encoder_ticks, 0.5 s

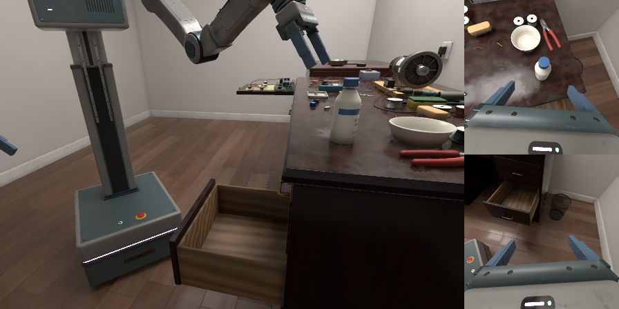R joints 7 22 98 61 -72 117, 586 -259 787, 45 61 -65, 86 -48 16, 110. L joints 49 11 67 -4 -86 -160, 820 402 944, 48 25 -84, 45 -89 -1, 110. Torso joints 727. Camera 1233 -64 975, -79 46 -40, 51 86 -2
2125,2304,3165,2741,1233,3374,110,2606,2177,2813,2007,1070,222,110,727

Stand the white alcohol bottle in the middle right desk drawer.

2125,2304,3165,2741,1233,3374,110,2621,2175,2787,2001,1078,229,110,727
